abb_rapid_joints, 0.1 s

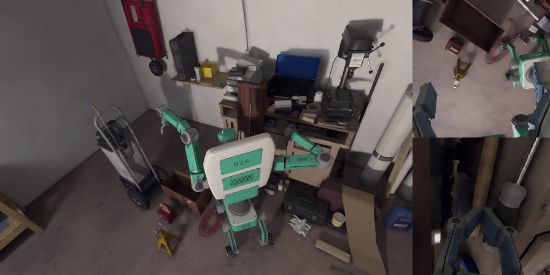R joints 85 117 108 137 44 71 -19, 343 -672 43, 64 -61 -46, -33 32 -89, 0. L joints 156 -9 -39 63 22 -101 -30, 480 404 269, 0 0 -100, 0 -100 0, 116. Torso joints 11. Base. Camera -937 235 1332, 75 -6 -66, -23 -96 -16
T_ROB_R: MoveAbsJ [84.7,117.4,108.2,136.9,43.8,71.2,-19.0], vmax, fine, tool0;
T_ROB_R: g_MoveTo 0.0;
T_ROB_L: MoveAbsJ [155.6,-8.5,-39.1,63.4,22.0,-101.3,-30.0], vmax, fine, tool0;
T_ROB_L: g_MoveTo 116.0;
Set_torso [11.2];
Set_base [0.0,0.0,0.0];

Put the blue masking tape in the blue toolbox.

T_ROB_R: MoveAbsJ [84.2,113.5,108.0,136.9,42.3,74.3,-16.7], vmax, fine, tool0;
T_ROB_L: MoveAbsJ [155.4,-8.5,-39.1,63.1,22.0,-101.4,-29.8], vmax, fine, tool0;
Set_base [0.0,0.1,0.0];
